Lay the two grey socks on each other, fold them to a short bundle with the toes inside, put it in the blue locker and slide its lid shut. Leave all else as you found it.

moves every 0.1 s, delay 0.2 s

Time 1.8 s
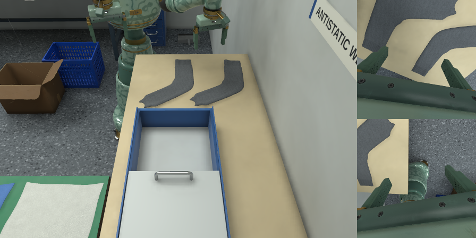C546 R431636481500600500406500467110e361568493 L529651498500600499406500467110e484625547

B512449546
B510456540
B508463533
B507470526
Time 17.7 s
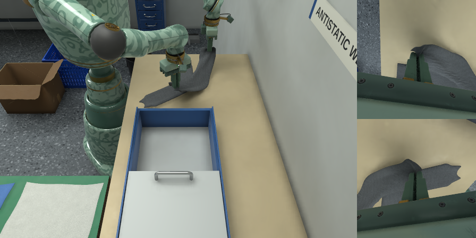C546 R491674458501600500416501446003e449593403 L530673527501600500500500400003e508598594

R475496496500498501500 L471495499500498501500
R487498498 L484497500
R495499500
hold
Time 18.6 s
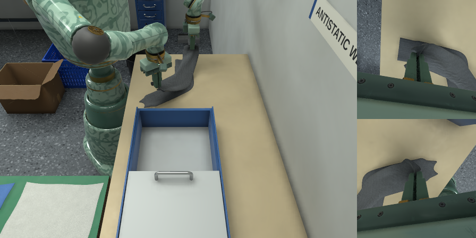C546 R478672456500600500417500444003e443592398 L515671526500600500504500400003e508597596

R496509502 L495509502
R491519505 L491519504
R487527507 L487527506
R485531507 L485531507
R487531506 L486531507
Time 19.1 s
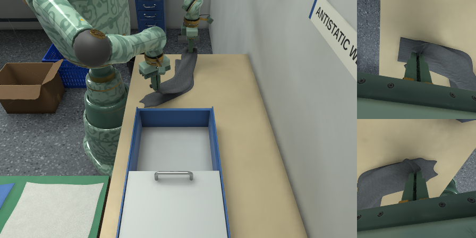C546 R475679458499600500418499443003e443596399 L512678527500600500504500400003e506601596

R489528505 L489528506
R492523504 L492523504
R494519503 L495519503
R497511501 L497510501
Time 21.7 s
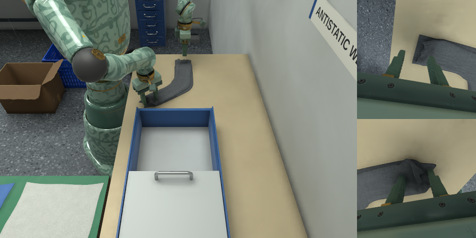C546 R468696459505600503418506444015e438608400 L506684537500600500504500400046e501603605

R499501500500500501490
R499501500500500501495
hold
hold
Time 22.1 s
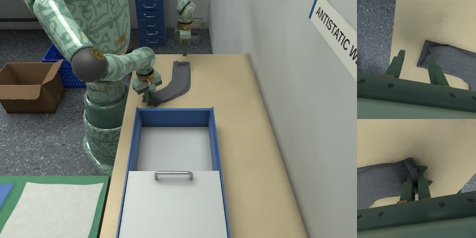C546 R468696459504600503418505444005e438608400 L506684537500600500504500400046e501603605

hold
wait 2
R507492504499498501500
R515482510499497501500
R522472516499496502500
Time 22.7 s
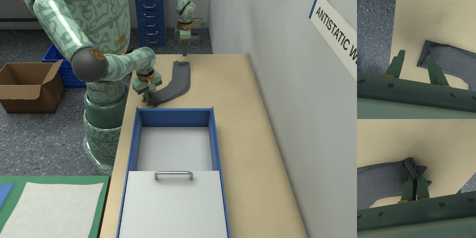C546 R469694460504600503418505443005e439607400 L506684537500600500504500400046e501603605

R527466520498494502500
R530467525498492502500
R531473529498489502500
R530484534499486501500
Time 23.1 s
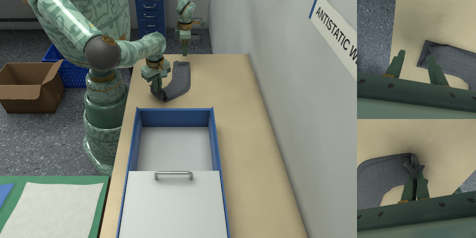C546 R480682468501600501423502436005e451600407 L506684537500600500504500400046e502603605

R529495537500483500500
R526505537500482500500
R523511535500483500500
R517520527501486499500
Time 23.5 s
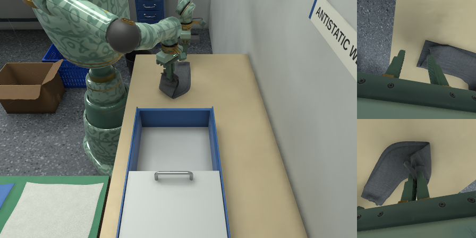C546 R493679483499600499440499420005e462597423 L506684537500600500504500400046e502603605

R511526518501490499500
R506527510500493499500
R503523506500495499500
R501514503
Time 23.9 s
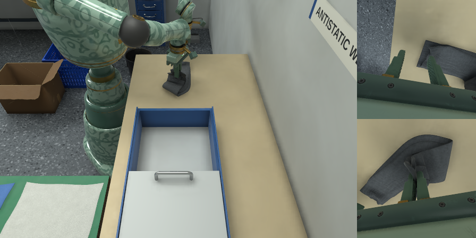C546 R498688492499600500453499412005e465603436 L506684537500600500504500400046e501603605

hold
hold
hold
hold
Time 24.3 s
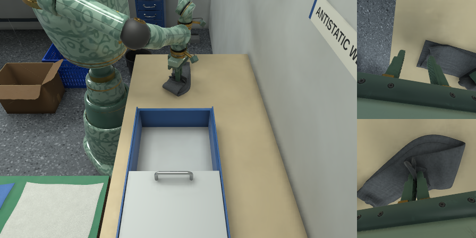C546 R498692493500600500455500411005e465605437 L506684537500600500504500400046e501603605

R499500500500500500525
hold
hold
R500499500
R500497500 L499500499
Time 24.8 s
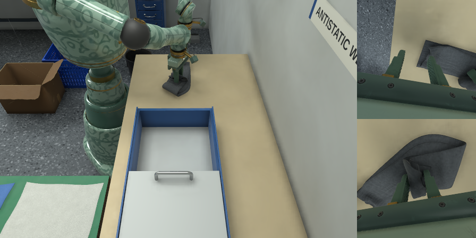C546 R498692493500600500455500411030e465605437 L506684537500600500504500400046e501603605

R500487500e501495496 L497504491499502500500
R500475498e502487491 L495508482498503500500
R500465489e502478482 L493512476497504500500
R501460479e500473475 L493515476496504500500e503511482
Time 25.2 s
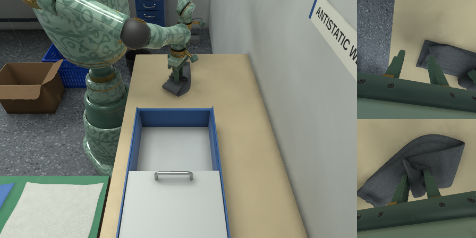C546 R498689493500600500455500411030e465603435 L505685535500600499502499400046e502605602

R502466465 L495516485497503499500
R503474456 L498514494
R503480452 L499513499
R503481453 L499511500
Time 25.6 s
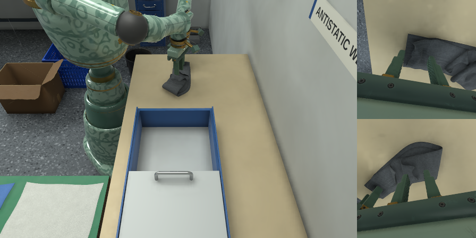C546 R499674482501600500455500411030e463592422 L503691527500600495497495400046e503609597

R502485461 L499507500
R501489472
R501494486
R501497495
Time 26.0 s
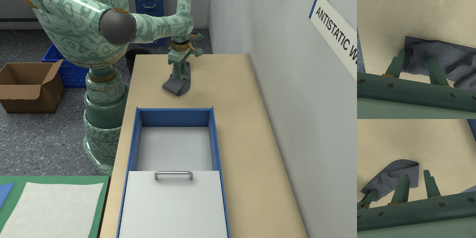C546 R500667464501600500455501411030e457586411 L503695527500600495497495400046e502611596

hold
hold
L500501501500500501460
L500501501500500501460
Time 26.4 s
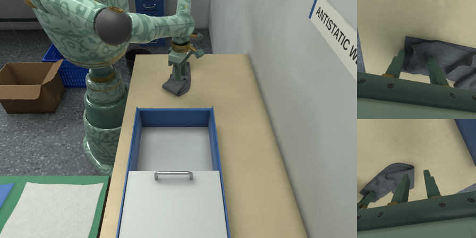C546 R501666461500600500455500411030e457585410 L503695527500600495497495400046e502611596

L500501500500500500468
hold
hold
hold
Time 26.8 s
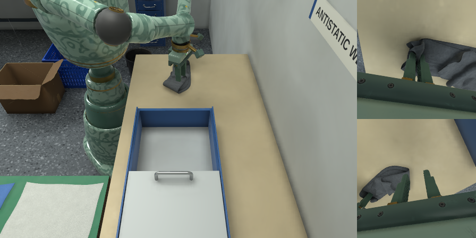C546 R501666461500600500455500411030e457585410 L503695527500600495497495400005e502611596

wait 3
R500498494500507500540 L500490497502501500500
R501495486500515500540 L500478491503502500500
R502493478500523500540 L499465484504503500500
R501492474500529500540 L499457481505503500500
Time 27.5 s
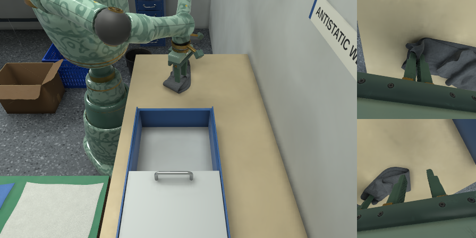C546 R501665459500600500446500416069e455585408 L503691525500600497496497400005e504609594

R501491473500531500500 L498455478506504499500
R502491473500531500500 L496458474507506499500
R502493472500531500500 L492469466509510499500
R502494472500531500500e487504488 L490482459510513499500
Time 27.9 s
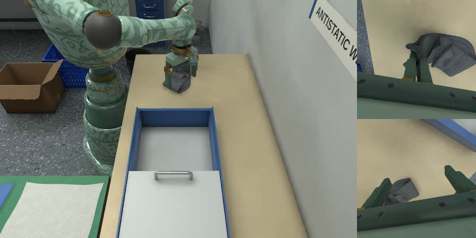C546 R502661448500600500415500447109e450584402 L502673516501600505489505401005e510600583

R502495472500531500500 L487495456511516498500
R502496472499531500500 L485504456510517497500
R502497473499531500500 L486513461509515497500
R502498473500530500500 L487520468507513497500
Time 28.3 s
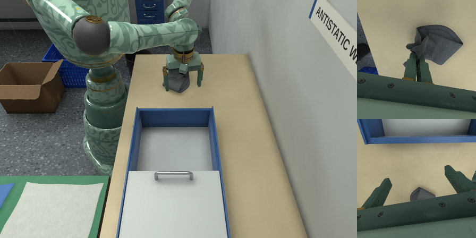C546 R503659435500600500400500490109e444585397 L497670498507598520469521407005e511596555

R502499473500530500500 L490526478506511497500
R502499474500529500500 L492528485505508497500
R502498479500524500500 L495527491503506497500
R501498485500518500500 L496523494502505498500
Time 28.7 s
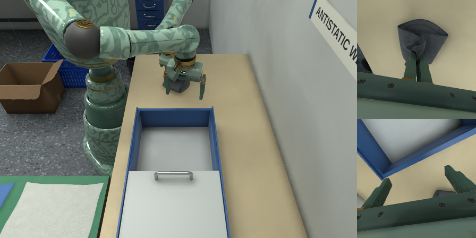C546 R504659424500600500406500534109e440587394 L493680487514595528456532416005e503603538

R500499492499510500500 L497513497
hold
hold
hold
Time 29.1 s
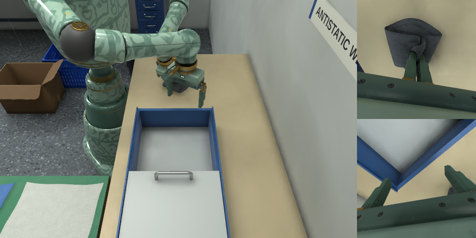C546 R504658420500600500413500550109e439587393 L492686485517594529453534418005e499607534

L500500500
hold
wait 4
L499499500501500500525
hold
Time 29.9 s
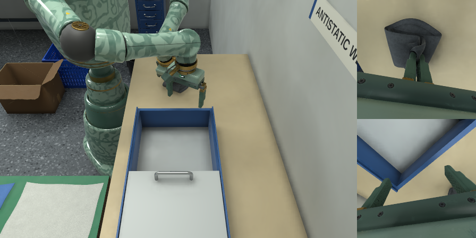C546 R504658420500600500413500550109e439587393 L492686485517594529453534418005e499607534

hold
hold
L500497500
L498487497
